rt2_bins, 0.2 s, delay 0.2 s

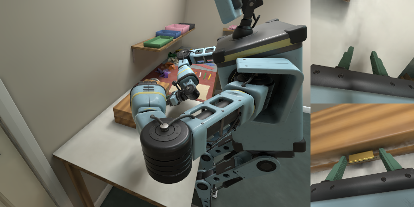R 437 -41 851, 84 -1 -54, -1 -100 0, 81. L 389 280 894, 0 1 -100, -100 -3 0, 43. Base. Camera 177 738 1374, 30 -78 -55, -92 -38 3

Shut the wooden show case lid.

0 122 128 132 128 128 128 65 128 128 128 128 128 128 156 128 128 128
